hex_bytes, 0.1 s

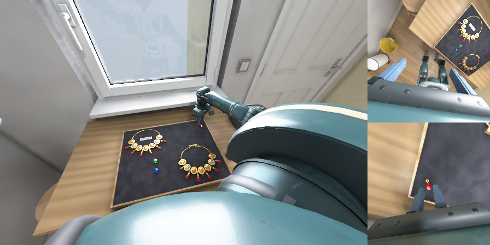R 107 552 580, 1 100 0, -72 1 -70, 23. L -344 126 100, 0 100 0, 77 0 64, 110. Base. Head -39 44. Camera 1402, 0 69 72, 100 0 0

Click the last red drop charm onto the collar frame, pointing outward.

80F8018308017FE808CA7800800800800800800000800800800800800
